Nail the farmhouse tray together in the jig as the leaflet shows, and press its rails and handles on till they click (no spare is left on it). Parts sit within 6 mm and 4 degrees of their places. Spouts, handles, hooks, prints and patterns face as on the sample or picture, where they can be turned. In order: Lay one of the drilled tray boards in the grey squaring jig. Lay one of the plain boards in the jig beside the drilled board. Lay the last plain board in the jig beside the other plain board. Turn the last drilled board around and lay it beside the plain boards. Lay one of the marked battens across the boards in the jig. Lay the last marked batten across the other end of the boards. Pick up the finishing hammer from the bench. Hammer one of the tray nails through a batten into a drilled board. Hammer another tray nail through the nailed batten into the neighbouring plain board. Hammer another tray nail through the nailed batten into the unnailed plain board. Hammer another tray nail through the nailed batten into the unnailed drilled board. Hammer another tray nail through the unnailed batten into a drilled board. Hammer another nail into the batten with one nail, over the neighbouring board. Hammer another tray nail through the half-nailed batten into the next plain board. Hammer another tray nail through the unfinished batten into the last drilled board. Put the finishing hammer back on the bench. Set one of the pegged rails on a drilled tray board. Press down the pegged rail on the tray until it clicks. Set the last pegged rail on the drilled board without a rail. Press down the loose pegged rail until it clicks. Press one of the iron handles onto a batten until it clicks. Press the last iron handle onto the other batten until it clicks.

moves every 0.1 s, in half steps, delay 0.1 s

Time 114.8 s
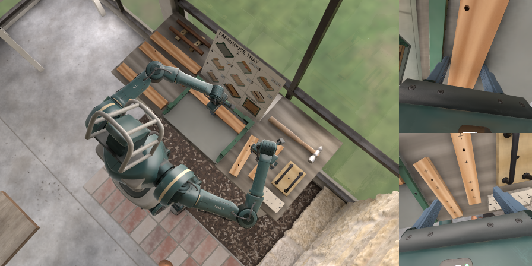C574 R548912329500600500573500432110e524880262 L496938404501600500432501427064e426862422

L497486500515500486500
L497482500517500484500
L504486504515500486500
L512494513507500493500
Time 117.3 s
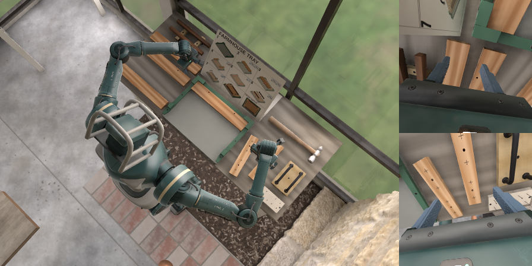C574 R548912329500600500573500432110e524880262 L458926462505600504432507427064e385854443

L435498586498500504500e476500504
L434502587498500504500
L440508582496500504500
L457530557
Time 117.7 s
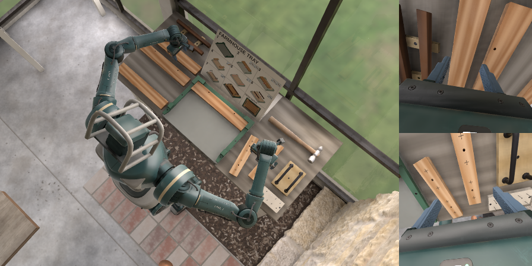C574 R548912329500600500573500432110e524879262 L445926478502600502432503426064e379855444

L479546531
L493534513501500501500
hold
L501500499
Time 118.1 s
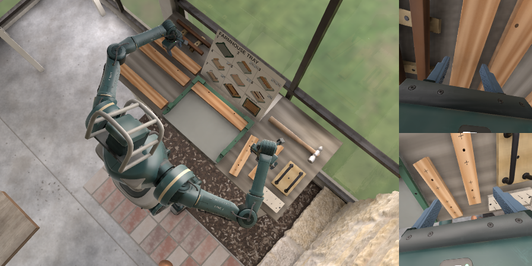C574 R548912329500600500573500432110e524879262 L437933489500600500432500426064e380860444

hold
hold
L499516499
L499532499
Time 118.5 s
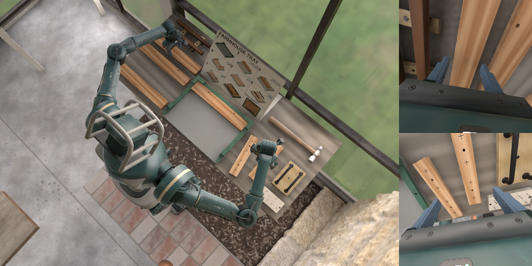C574 R548912329500600500573500432110e524879262 L437933489500600500432500426064e380860444

L499538499
L501532499
L500518500
L500506500
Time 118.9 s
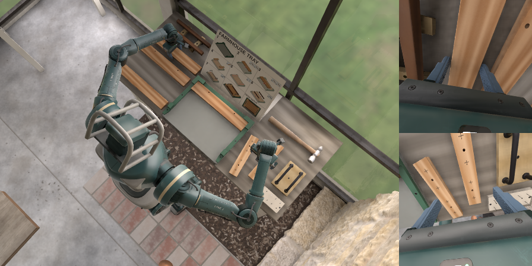C574 R548912329500600500573500432110e524879262 L437940489500600500432500426064e381864444

hold
L500500500500500500460
L500500500500500500460
L500500500500500500460
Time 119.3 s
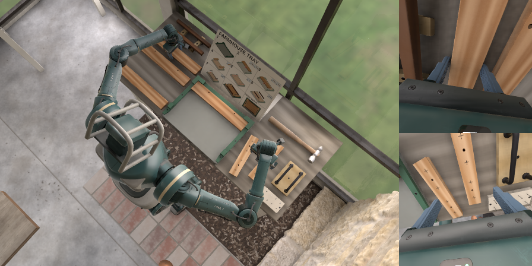C574 R548912329500600500573500432110e524879262 L437941489500600500432500426059e382864444

L500500500500500500490
L500500500500500500490
L500500500500500500490
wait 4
L500466500
L500434497
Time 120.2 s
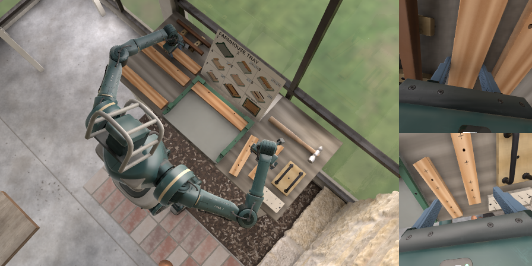C574 R548912329500600500573500432110e524879262 L437941489500600500432500426056e382864443

L509418483
L518424464
L532452437
L541486415500500503500e504478499
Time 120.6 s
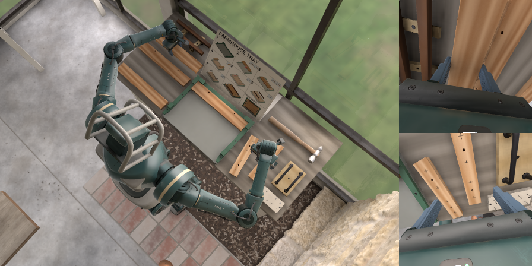C574 R548912329500600500573500432110e524879262 L440924483501600501433501426056e378856444

L545502405e514482498
L549502404
L549502404
L547504404500500500500
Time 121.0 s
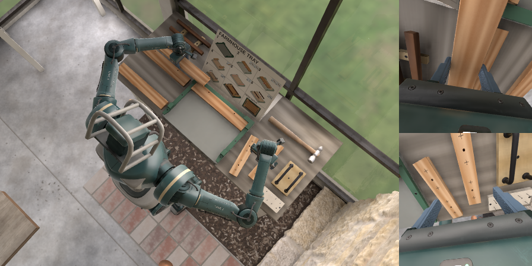C574 R548912329500600500573500432110e524880262 L450924463499600501433500426056e380852444

L547502404
L547502404500502500500
L548502405
L549502404
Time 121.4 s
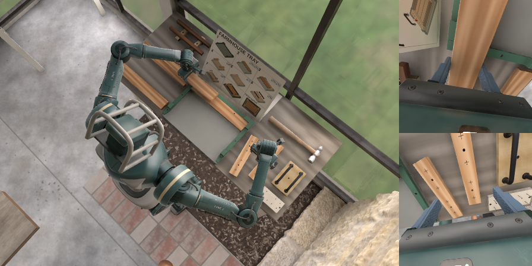C574 R548912329500600500573500432110e524880262 L461925442499600501432501427056e388852442

L548502402501500501500e563492479
L547502404e564490475
L547502407
L545502405
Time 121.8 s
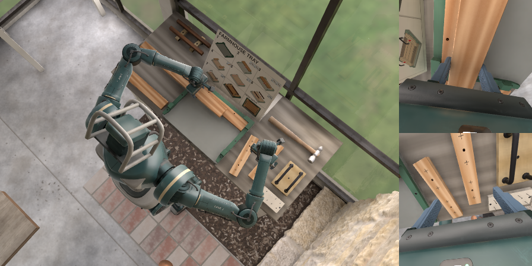C574 R548912329500600500573500432110e524880262 L471925423499600502432501427056e402851438

L547502404
L547502407
L541502421500500500500
L530502439
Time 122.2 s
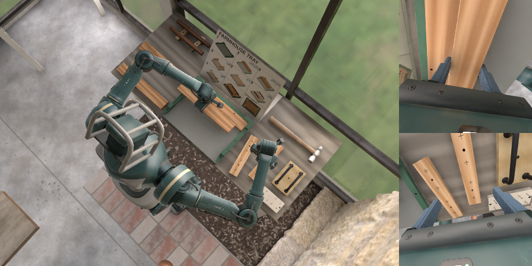C574 R548912329500600500573500432110e524880262 L482926400499600502432500427056e416852430

L515500466
L505500490500502500500
hold
hold
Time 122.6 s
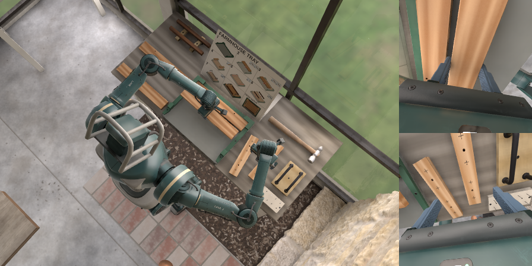C574 R548912329500600500573500432110e524880262 L485926394499600502432501427056e422852425

L500498500
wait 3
L500520500
L500540500
L500538497
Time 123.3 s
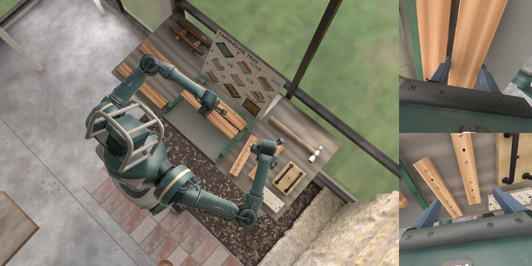C574 R548912329500600500573500432110e524880262 L485928394499600502432500427056e422853425

L502524496
L503518497500498500500
L503516497
L500516500497500497500
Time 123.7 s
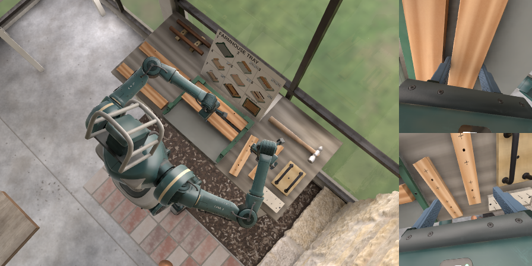C574 R548912329500600500573500432110e524880262 L486935393498600502432500427056e423857424

L500516500496500496500
L500510500497500497500
hold
hold
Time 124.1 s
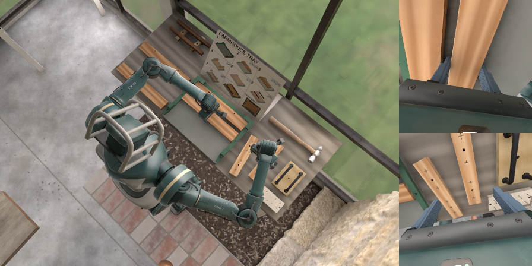C574 R548912329500600500573500432110e524880262 L486938393501600500432500427056e422859425

L500500500500500500510
L500500500500500500508
hold
hold
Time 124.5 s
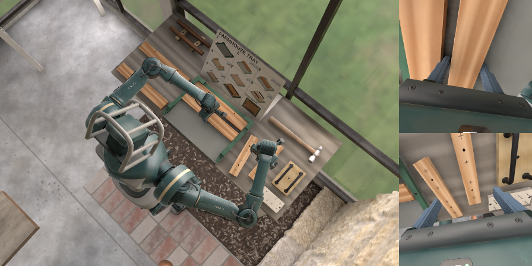C574 R548912329500600500573500432110e524880262 L486938393501600500432500427064e422859425

L500500500501500499500
L500494500507500493500
L500488500513500488500
L500484500516500485500
L500486503516500485500
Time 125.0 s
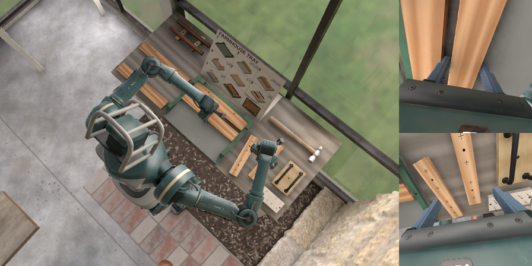C574 R548912329500600500573500432110e524880262 L486937393504600503432505427064e422857426

L507490510512500489500
L515496516e506490495
L519500520
L518500519
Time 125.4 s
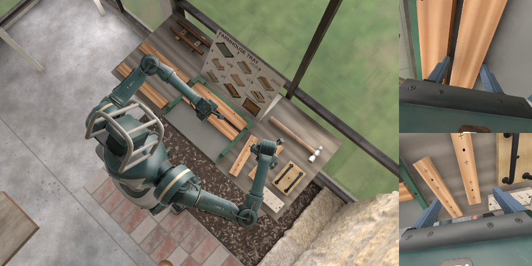C574 R548912329500600500573500432110e524880262 L487934395513598513433519428064e422853425

L511500512
hold
hold
hold
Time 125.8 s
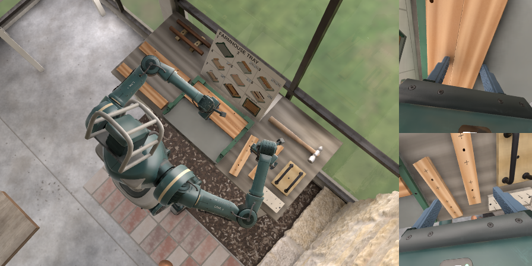C574 R548912329500600500573500432110e524880262 L490935397513598513433518428065e422854425

L493474507
L477450513
L447458525500500503500
L420482534498500504503
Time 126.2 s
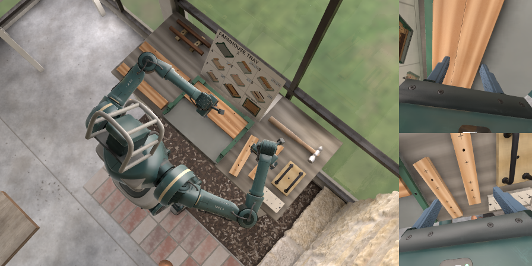C574 R548912329500600500573500432110e524880262 L486928399513598513433519428064e419850427

L407494541496500504500
L405498543496500504500
L407500541496500504500
L407500541496500504500
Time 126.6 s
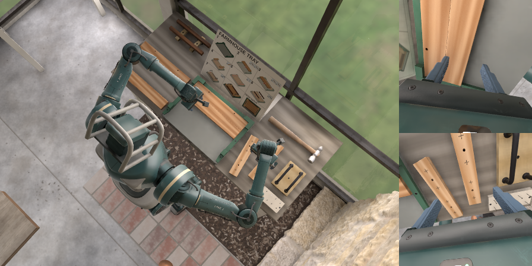C574 R548912329500600500573500432110e524880262 L466927408511599510433515428067e402847437

L405498540496500504500e406488523
L405498540497500506500e403490517
L407498541497498506500e396500513
L405500543497498506500e392506505
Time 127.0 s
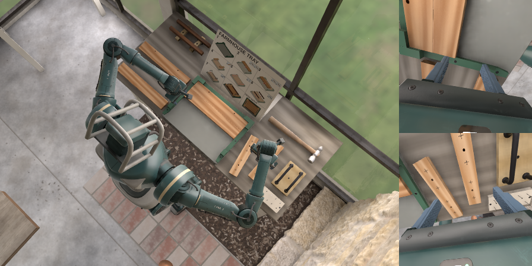C574 R548912329500600500573500432110e524880262 L445926417508599508432511427067e381846443

L407498541496500504500e394508495
L407498541496500504500e387510488
L407498541497500506500
L405500543497500506500
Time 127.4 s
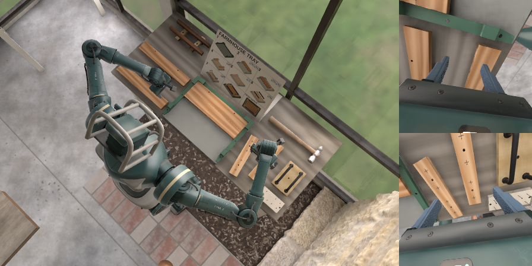C574 R548912329500600500573500432110e524880262 L427926425506600505432508427067e356847442

L405498543496500504500
L407500541496500504500
L408504540497500506500
L414512537497500506500
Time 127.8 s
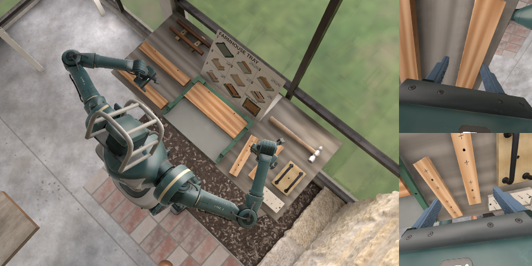C574 R548912329500600500573500432110e524880262 L406926434503600502432503427067e332853434

L440530527
L470544515
L491532505
hold
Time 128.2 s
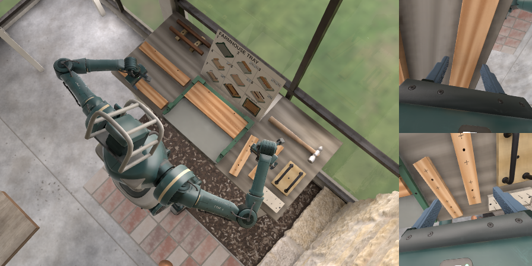C574 R548912329500600500573500432110e524880262 L392933439500600500432501427067e321858426

hold
hold
L500516500499500501500
L500532500
L500538500
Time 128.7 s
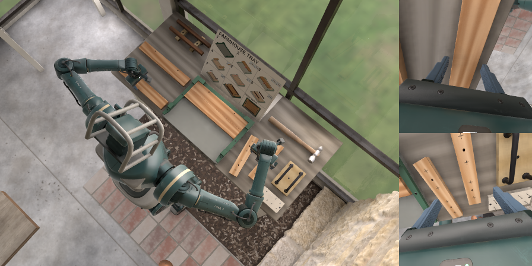C574 R548912329500600500573500432110e524880262 L392934439500600500432500427067e322858427

L500532500
L500518500
hold
hold
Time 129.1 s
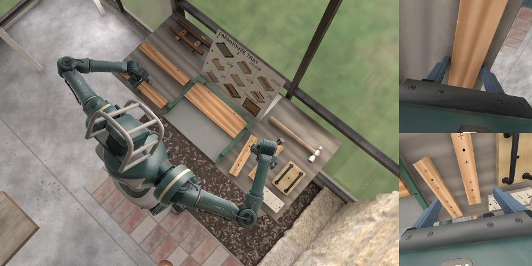C574 R548912329500600500573500432110e524880262 L392941439500600500432500427067e324859428

L500500500500500500460
L500500500500500500460
L500500500500500500460
L500500500500500500490
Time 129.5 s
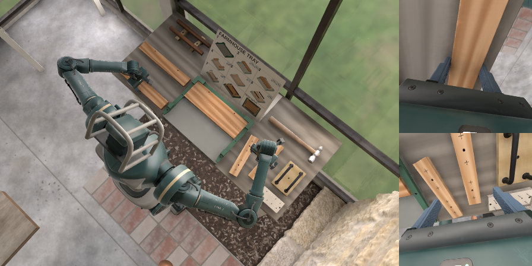C574 R548912329500600500573500432110e524880262 L392941439500600500432500427057e324859428

L500500500500500500490
L500500500500500500490
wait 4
L500470500
L501438499
L512420492
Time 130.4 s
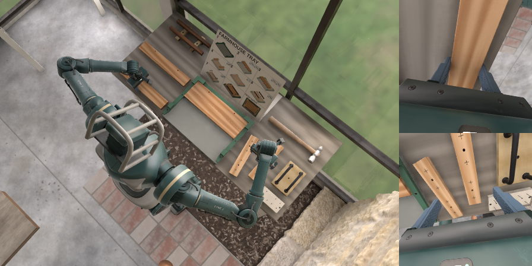C574 R548912329500600500573500432110e524880262 L392939439500600500432500427056e323859428

L526420481
L552450465
L575486451501500501500
L584502443
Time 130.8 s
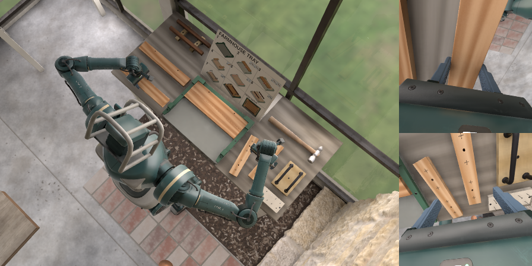C574 R548912329500600500573500432110e524880262 L398924435500600500432500427056e325856429

L587504440
L587502440
L584502443500500500500
L585502442
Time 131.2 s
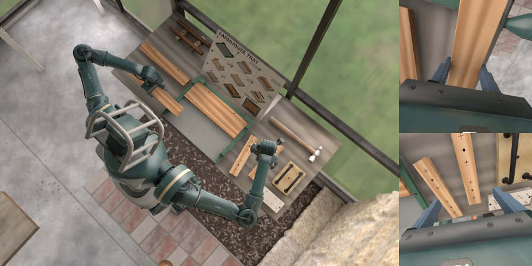C574 R548912329500600500573500432110e524880262 L417924423499600501432500427056e348852441

L582504442
L584502443e617492502
L584502443500500500500
L585502442
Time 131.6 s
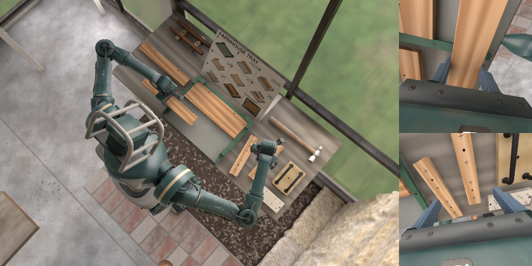C574 R548912329500600500573500432110e524880262 L436925410499600501432500427056e374850444

L585502442
L584502443501502499500
L582502442
L582502442500500500500e593500456
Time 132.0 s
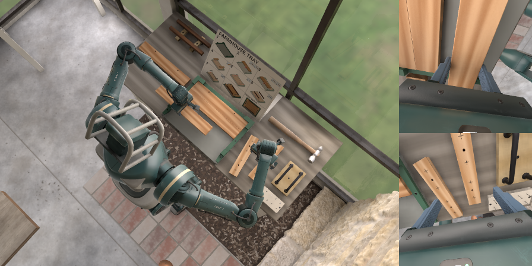C574 R548912329500600500573500432110e524880262 L455926397498600501432500427056e398851439

L582502444
L571500453
L552500465
L527500482500500500500
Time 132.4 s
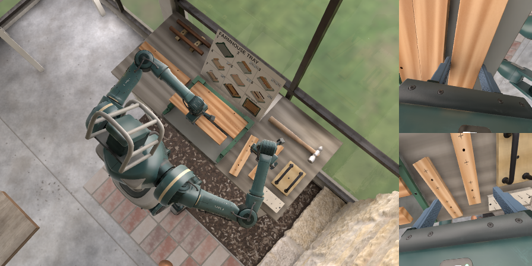C574 R548912329500600500573500432110e524880262 L472926385497600501432499427056e417852429

hold
hold
hold
hold
